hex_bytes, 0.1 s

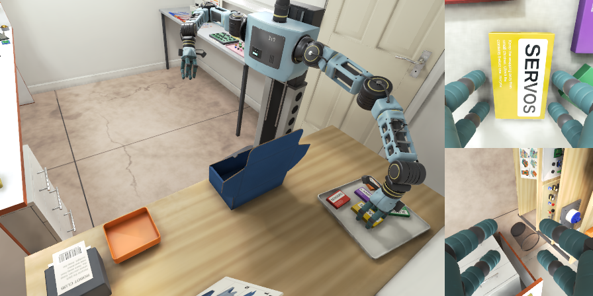R -138 561 1175, 2 82 -57, 39 -53 -75, 40, tips 19 -28 131, 19 28 131, -19 27 131, -19 -28 131. L 552 713 487, 0 100 0, 86 0 50, 64, tips 19 40 131, 19 -40 131, -19 -40 131, -19 40 131. Base. Camera 1513, 4 66 75, 100 -5 0

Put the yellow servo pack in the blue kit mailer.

800800800800800800A448008008008008008008008008008008008008008008008008008008AD80080C7FB80081D7F48008107F58007F17F5800800800
